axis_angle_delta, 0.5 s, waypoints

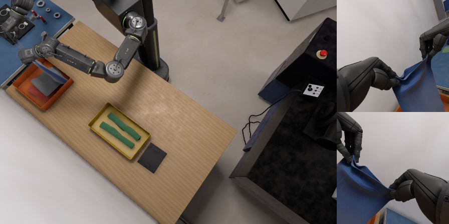R 603 -141 1163, 43 15 -89, 90 2 44, 0, tips 13 35 105, 18 42 106, 3 40 106, -11 38 103, -23 40 92. L 613 -8 1171, 26 -48 -84, -83 33 -44, 0, tips 14 -34 105, 19 -45 106, 3 -39 106, -10 -38 102, -24 -40 92. Base. Camera 497 886 2095, -20 -21 -96, -72 70 0

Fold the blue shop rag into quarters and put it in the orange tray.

right position: 4.7 0.4 -2.4; rotation: 0.02 -0.26 0.97 3.8; gripper: 0.0; thumb: 0.5 3.9 -2.6; index: -0.3 -2.3 -1.2; middle: 0.1 -1.3 -0.8; ring: 0.0 0.0 0.0; little: 0.1 0.0 0.0
left position: 3.5 0.6 -2.6; rotation: -0.01 -0.18 0.98 3.7; thumb: 0.4 -3.9 -2.5; index: -0.4 2.5 -1.4; middle: 0.2 1.2 -0.7; little: 0.0 -0.1 0.0
base: 0.0 0.0 0.0
